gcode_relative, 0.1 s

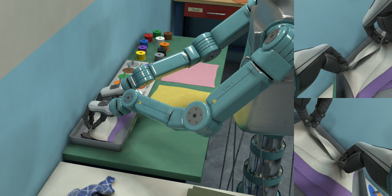R 634 -46 23, 24 0 -97, 97 3 24, 1, tips 16 42 122, 21 57 124, 4 59 124. L 643 103 55, 37 -5 -93, -92 14 -38, 0, tips 14 -38 125, 22 -50 126, 4 -49 126. Base. Camera 229 1361 917, 15 -86 -49, -98 -18 2

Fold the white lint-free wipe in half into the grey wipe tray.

T1 G91 G1 X0.3 Y-0.3 Z3.5 A0.0 B0.0 C0.0 S0.5
T2 G91 G1 X-0.1 Y-0.1 Z0.6
